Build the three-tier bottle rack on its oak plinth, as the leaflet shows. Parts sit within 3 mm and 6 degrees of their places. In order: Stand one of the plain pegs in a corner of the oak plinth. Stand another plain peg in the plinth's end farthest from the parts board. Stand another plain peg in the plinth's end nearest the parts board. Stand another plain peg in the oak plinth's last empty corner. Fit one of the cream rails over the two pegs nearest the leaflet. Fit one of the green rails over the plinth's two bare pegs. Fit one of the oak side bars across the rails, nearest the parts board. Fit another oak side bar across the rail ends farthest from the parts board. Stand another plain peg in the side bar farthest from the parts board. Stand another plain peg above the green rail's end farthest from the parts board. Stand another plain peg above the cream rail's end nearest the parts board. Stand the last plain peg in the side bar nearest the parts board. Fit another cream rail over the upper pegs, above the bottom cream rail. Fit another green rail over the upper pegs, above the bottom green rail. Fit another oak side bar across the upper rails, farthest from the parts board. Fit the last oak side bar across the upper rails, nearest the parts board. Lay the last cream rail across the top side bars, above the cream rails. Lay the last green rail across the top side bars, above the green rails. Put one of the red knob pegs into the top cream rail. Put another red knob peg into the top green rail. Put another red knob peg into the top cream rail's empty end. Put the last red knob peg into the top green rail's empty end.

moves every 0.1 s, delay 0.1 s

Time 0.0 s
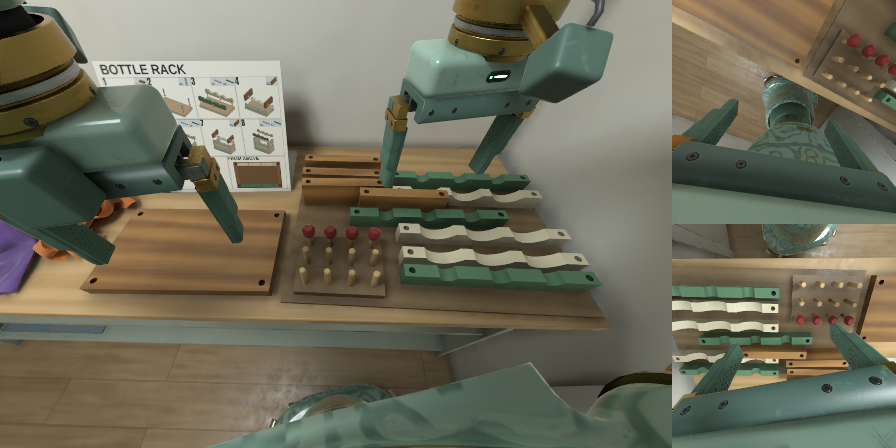C553 R527548307500600500402500479110e596511304 L456547281500600501598500521110e388493258

hold
B500503498
B500511494
R499499499 L499500499 B501523488
B501534483
B501543478
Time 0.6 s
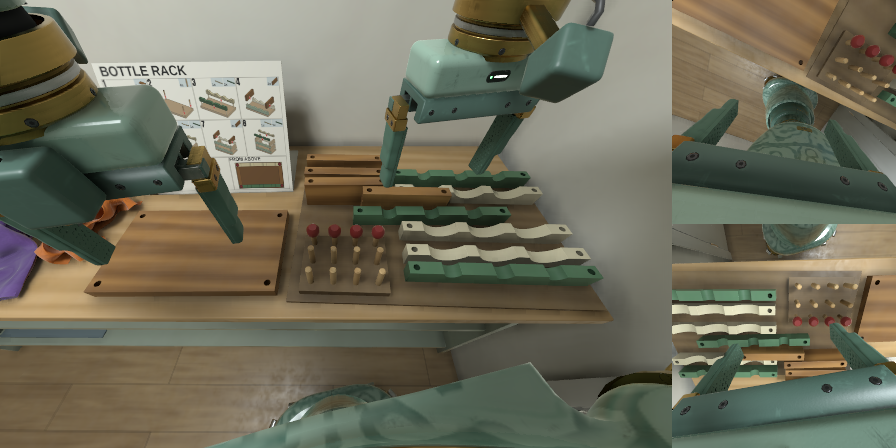C553 R526548307500600500402500479110e597511305 L456547281500600501598500521110e389493257

B502551473
B502556470
B502559469
B502559470
B502557470
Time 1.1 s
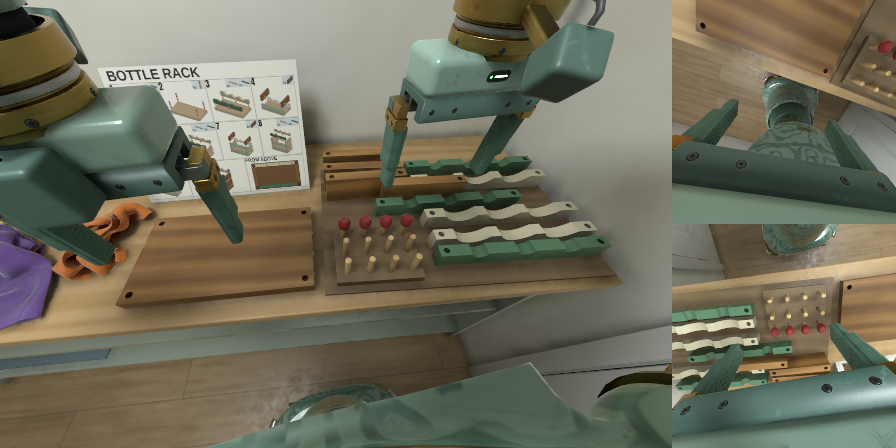C553 R527548307500600500402500479110e598511305 L456547281500600501598500521110e390493257

B502553472
B502546476
R501500500 L501499500 B501538481
B501528486
B500516492
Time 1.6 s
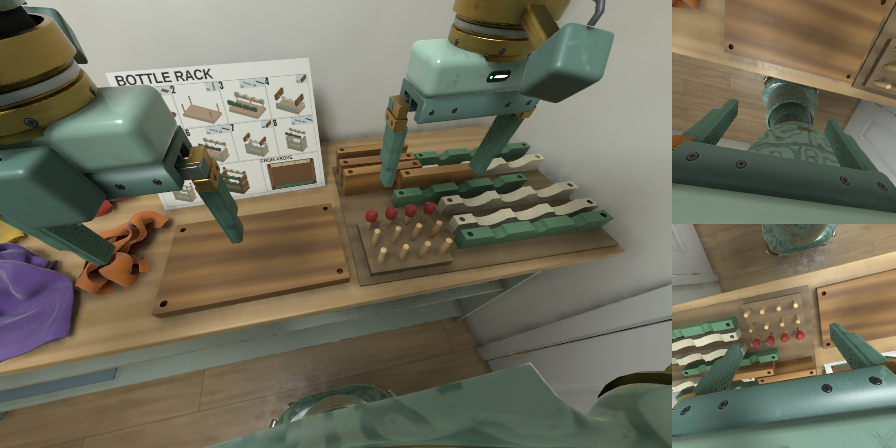C553 R527548307500600500402501479110e597511304 L456547281500600501598500521110e389493258

B500507496
B499508496
B498517492
B497528486
B496537481
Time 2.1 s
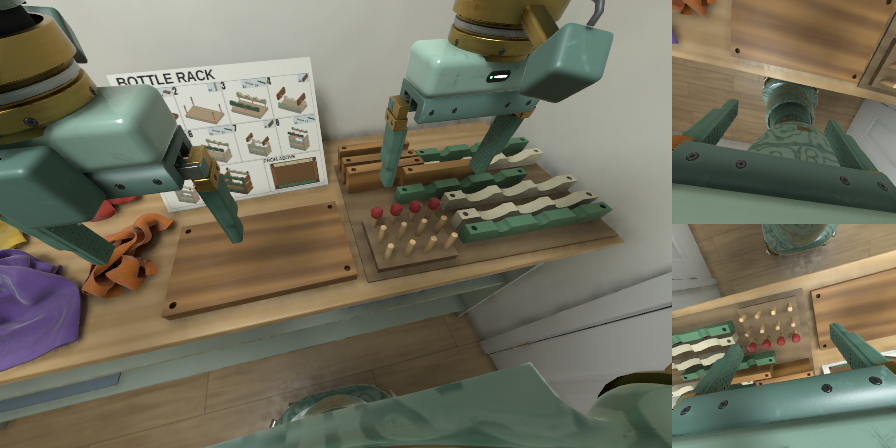C553 R526548307500600500402500479110e596511304 L456547281500600500598500521110e388493258

B495544478
B494550474
B494553472
B494556472
B494556472
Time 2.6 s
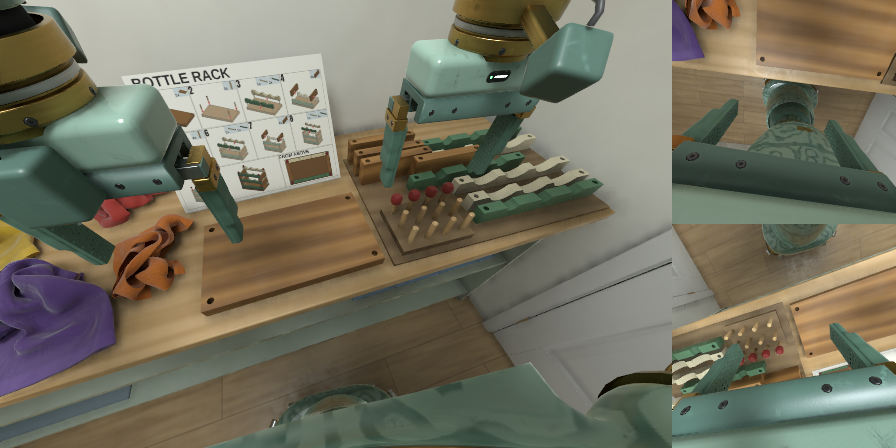C553 R527548307500600500402500479110e598511306 L456547281500600501598500521110e390493258

B494554472
B495550475
B496544478
B496536482
B497527486
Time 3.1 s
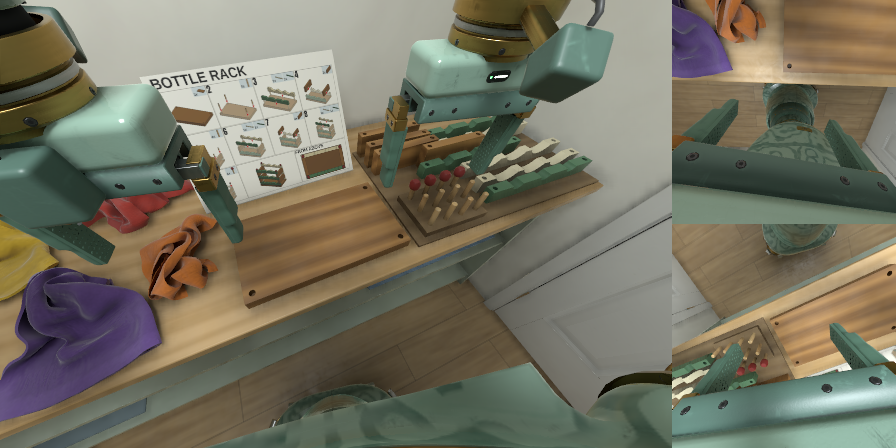C553 R527548307500600500402501479110e598511305 L456547281500600501598500521110e390493258

B498517491
hold
hold
hold
hold
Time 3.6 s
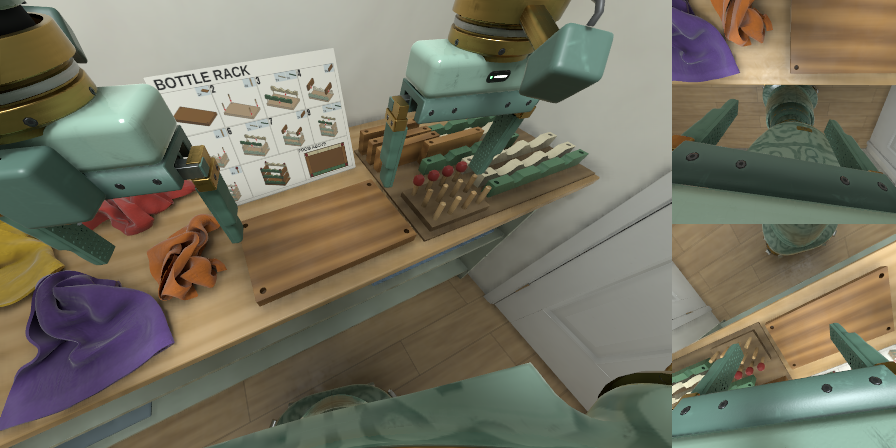C553 R526548307500600500402500479110e596511304 L456547281500600501598500521110e388493258

hold
hold
hold
R501497500500503500500 L491500501
R501494501500506500460 L479500502
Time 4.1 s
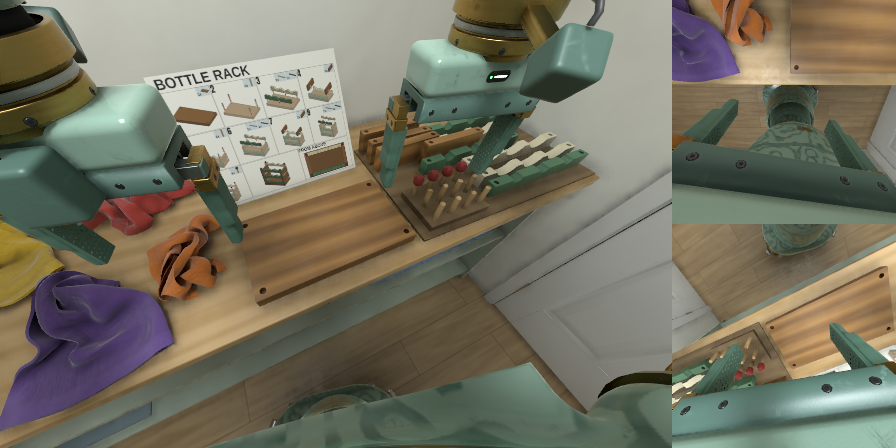C553 R527548307500600500402500480110e596511304 L456547281500600501598500521110e388493258

R501497503501511500460 L464499504
R503502505501516500460 L453499506
R504505506501519500460 L446500508e471516465
R504505506502519500472 L443500508e475513462
R504505505502519499500 L443499508e479515466
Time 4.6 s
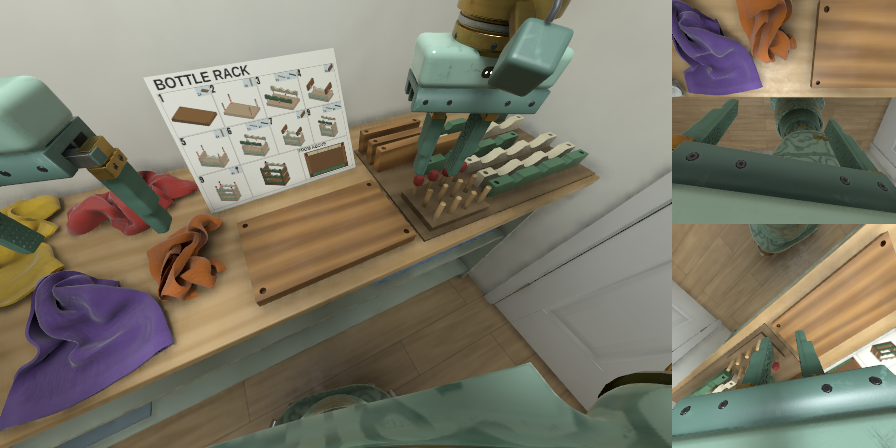C553 R528548309500600502400500506027e597511303 L434547284501600500598499521110e375500246

R504505505501520499500 L443499507e482518470
R504506506501520500500 L442499508
R505506507501519500500 L442499509
R505505506501519499500 L443499508
R504505505501519499500 L443500508
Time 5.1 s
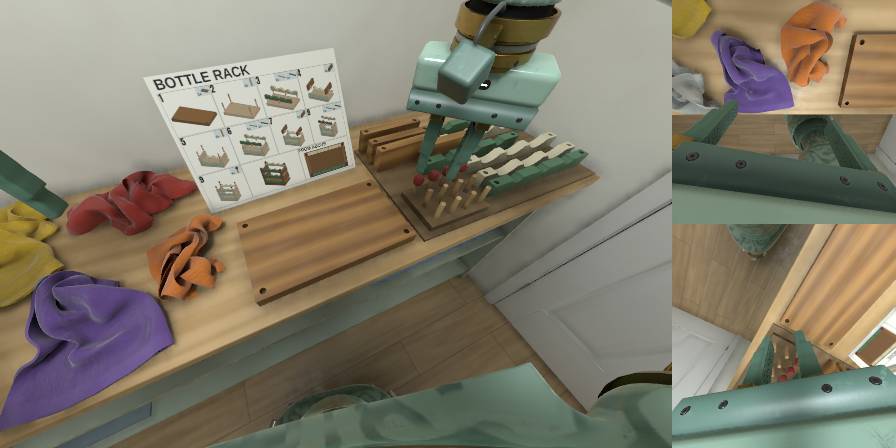C553 R530551313502600503409500540027e599514303 L403547288501600501598498521110e366511230

R504505505502519499500 L443500508
R504506506501520499500 L444500508
R505505506501520499500 L449499507
R505505506501519499500 L455499506
R504505505501519499500 L467499505
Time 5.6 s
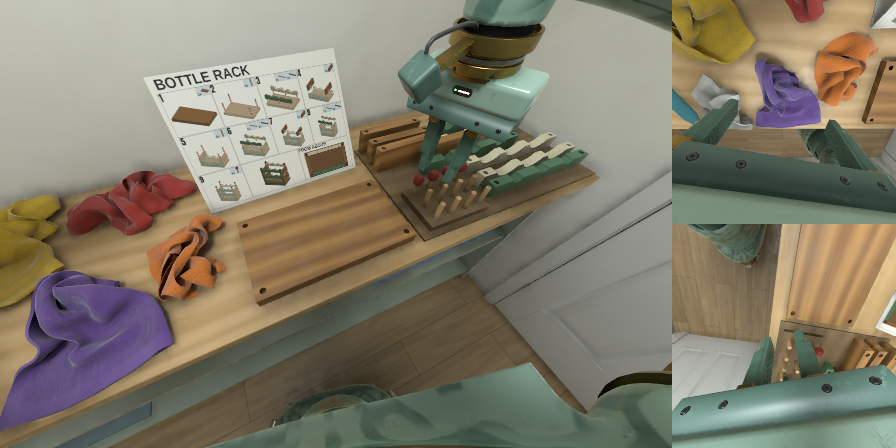C553 R533554316505600504429501571027e599516304 L375547292502600500598498521110e363518225

R504505505501519499500 L479499504
R505505505501519499500 L490499502
R505505506501520499500 L497499500
R505505505501520499500
R504506505501519499500
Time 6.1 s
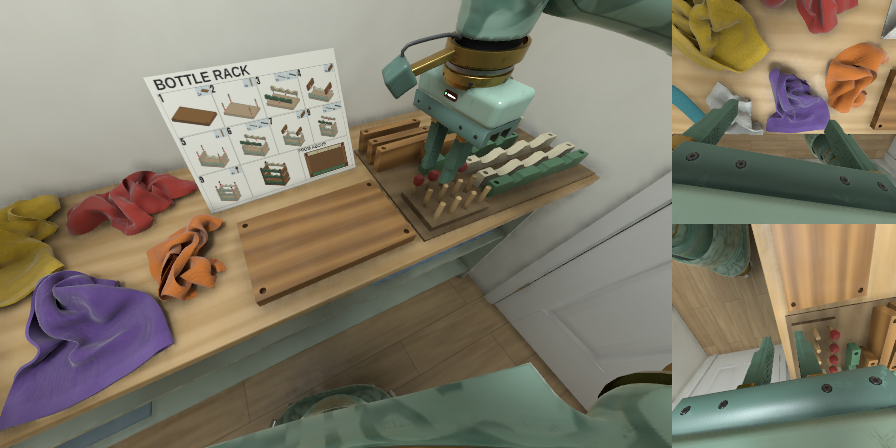C553 R535557319508600503459500591027e599518304 L367547293501600500598499521110e362519226

R504506505500519499500
R504505505500519498500
R505505505500519498500
R504505505500519499500
R504505505500519499500
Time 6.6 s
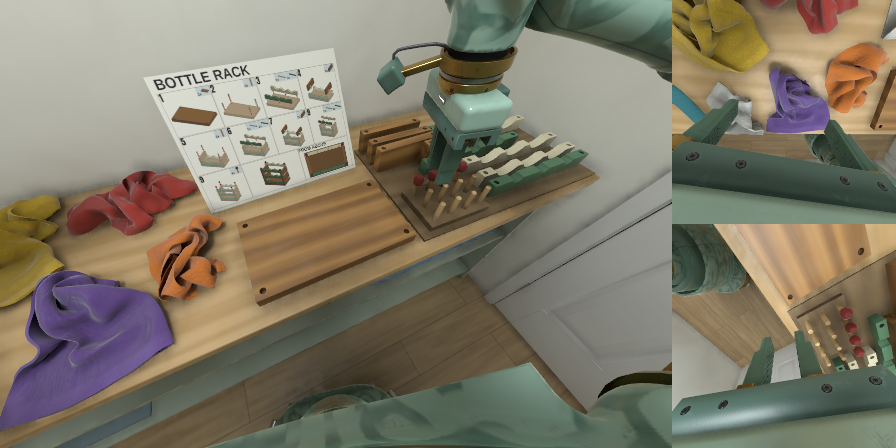C553 R537560322511599500493501600027e599520305 L367547293500600501598499521110e362518226

R505505505500519498500
R504505505500519498500
R504505505500520499500
R504505504500519499500
R504505505500519499500
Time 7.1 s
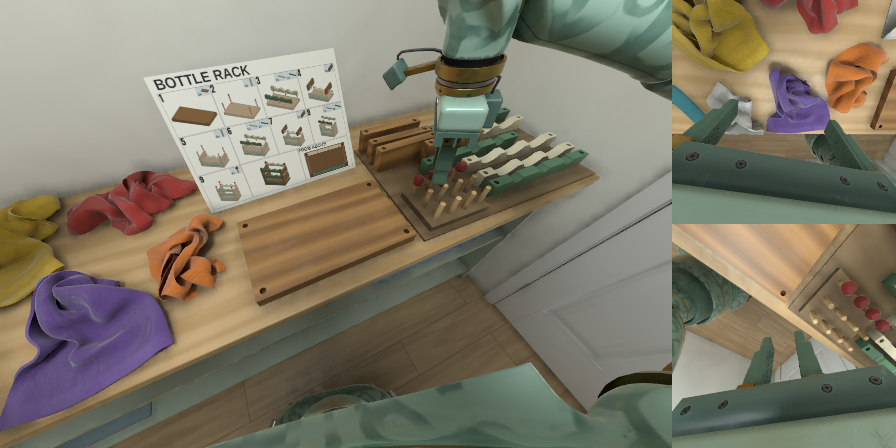C553 R539563325513599495529501596027e599522306 L367547293500600501598499521110e362518226

R504506505500519499500
R504506505500520498500
R504505505499520498500
R504505504499519499500e499509502
R504505504500519499500e501511501
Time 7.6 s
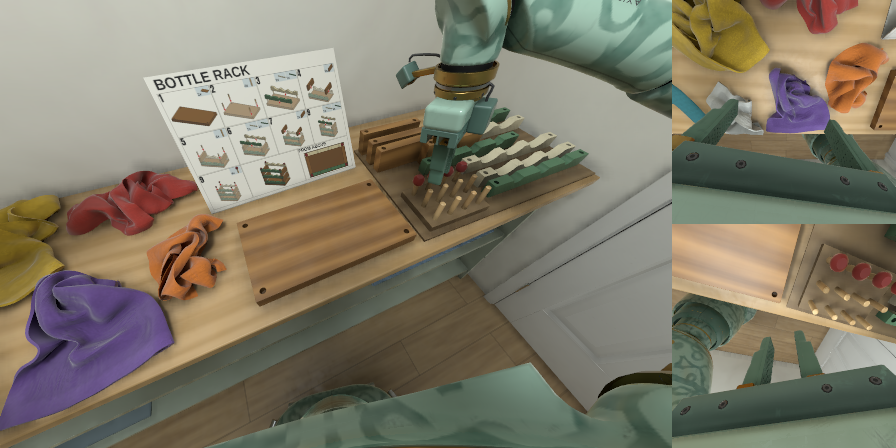C553 R541566328513599489562500579027e599525306 L367547293500600501598499521110e362518226

R504505504499519499500
R503505505499519499500
R503506505499519499500
R503506505499519499500
R504505505499520500500
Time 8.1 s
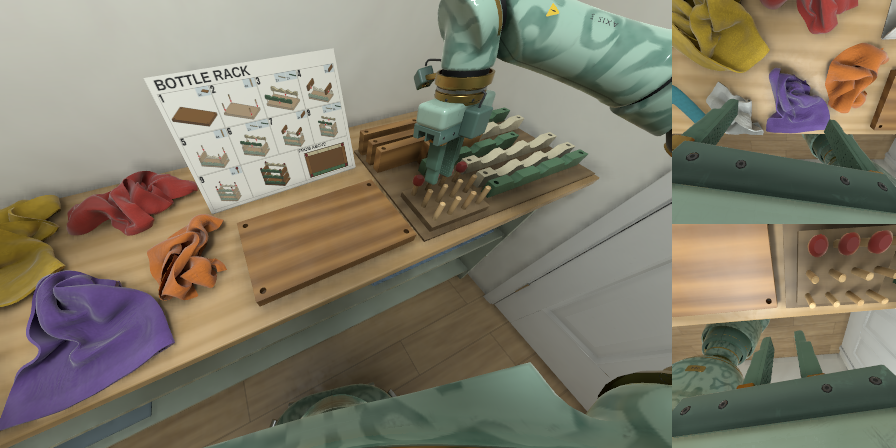C553 R543570330510598484585500553027e600531307 L367547293500600501598499521110e362519226

R504505505499520500500
R504505505499519499500
R503505505499519499500
R503505505499520500500
R503506505499519500500
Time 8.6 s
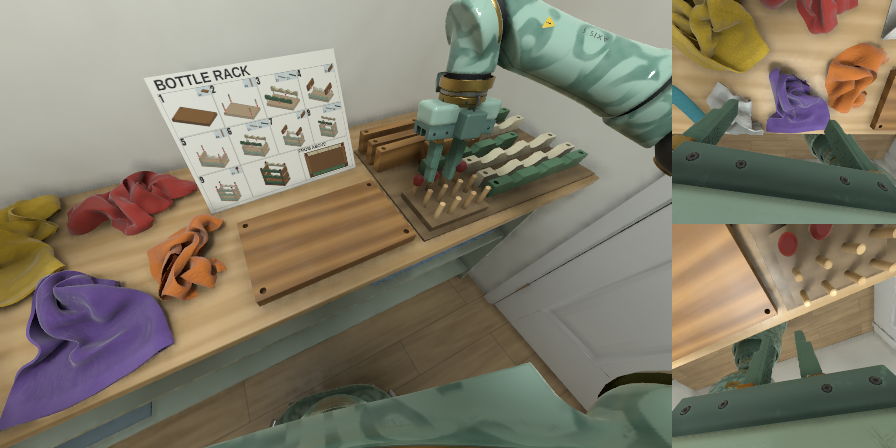C553 R545572333504598480598500519027e601535306 L367547293500600501598499521110e362519226

R503505505499519500500
R503505505499519500500
R503505505498520500500
R503505505498520500500
R503505506499519500500
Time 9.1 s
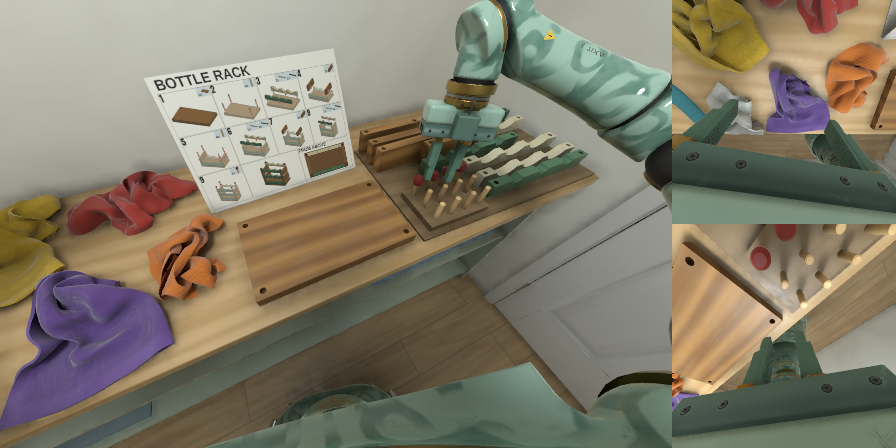C553 R546576336496597477598500482027e603540305 L367547293500600501598499521110e362519226

R503506506499519500500
R503506505499519501500
R503505505499519501500
R502505506499519500500
R502505506499520500500
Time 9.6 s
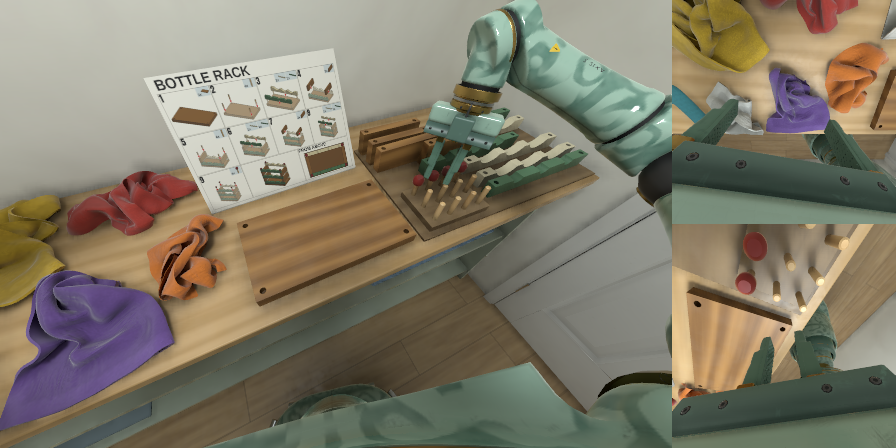C553 R548579340487597478586500449027e604545303 L367547293500600501598499521110e362519226

R503505506499520501500
R504505506499519501500e502515496
R503505506499519501500e502514496
R503506507499519501500
R503506507499519501500
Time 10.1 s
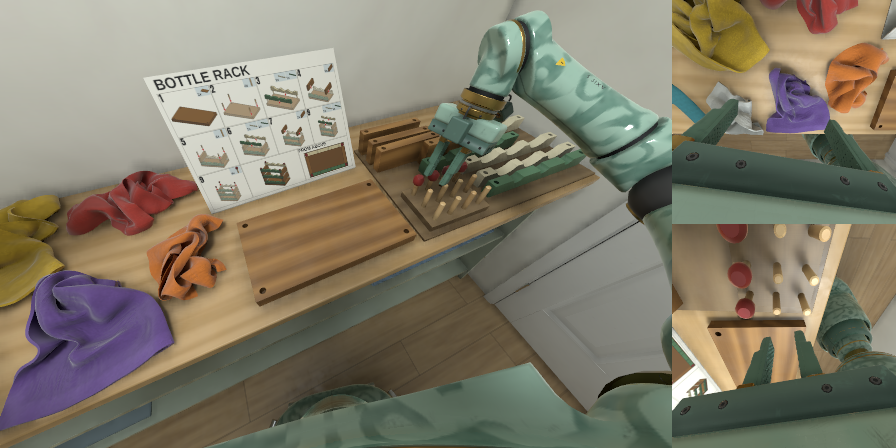C553 R549581343478596483562500422027e606551301 L367547293500600501598499521110e362518226

R503507505499517501500
R502508504500515501500
R501511503500509500500
R501513501500504500500
R500510500
